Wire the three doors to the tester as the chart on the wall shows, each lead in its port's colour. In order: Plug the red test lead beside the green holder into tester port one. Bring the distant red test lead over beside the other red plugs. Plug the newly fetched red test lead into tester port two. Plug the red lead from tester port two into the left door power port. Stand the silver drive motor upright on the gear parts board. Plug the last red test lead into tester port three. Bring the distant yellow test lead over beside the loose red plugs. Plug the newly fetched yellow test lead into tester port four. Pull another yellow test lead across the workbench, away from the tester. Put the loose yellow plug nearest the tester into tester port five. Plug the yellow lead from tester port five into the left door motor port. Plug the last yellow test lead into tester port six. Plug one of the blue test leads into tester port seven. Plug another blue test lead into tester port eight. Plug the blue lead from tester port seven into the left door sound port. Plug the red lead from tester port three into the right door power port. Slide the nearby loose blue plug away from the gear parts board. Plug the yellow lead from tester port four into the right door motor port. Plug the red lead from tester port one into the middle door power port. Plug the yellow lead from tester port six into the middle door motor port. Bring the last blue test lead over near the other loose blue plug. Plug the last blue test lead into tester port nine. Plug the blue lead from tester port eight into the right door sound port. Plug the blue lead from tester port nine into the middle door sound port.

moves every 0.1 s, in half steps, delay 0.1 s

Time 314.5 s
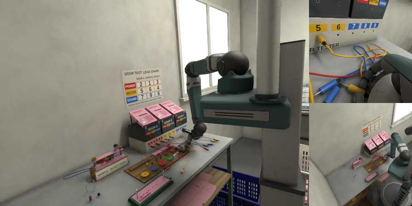C510 R548632526457589514529499596000t518535605i520556608m507544567e562499500

R499482498m500500497
R500468500t503518490i503482488m500501498
R500458500t503514492i503485491m500501498
R499454498498502501500t502510495i502489494m500501498
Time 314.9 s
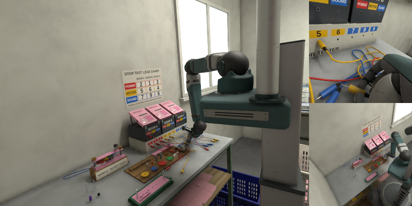C510 R548626526457589514529499596000t517536606i519556608m507544564e562494500

R495452497495504504500t502509496i502490495m500501498
R488442492491508511500i502490494
R478426484485516516500
R470418478479520521500t502511494i500489493m500500501
